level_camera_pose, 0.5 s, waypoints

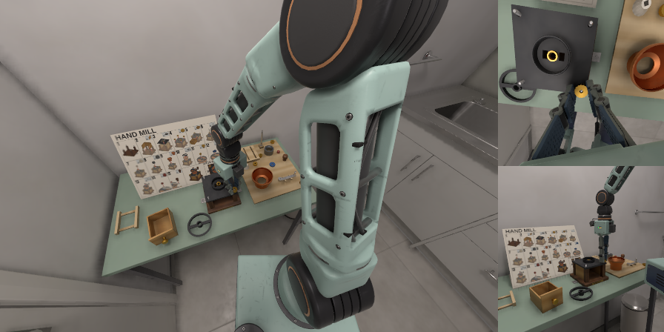R -61 572 362, 0 100 0, 74 0 67, 22. Base. Camera 690, 0 77 64, 100 0 0
R485643341500600500574500567022 B500500500

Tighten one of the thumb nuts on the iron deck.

R486643340500600500592500462000
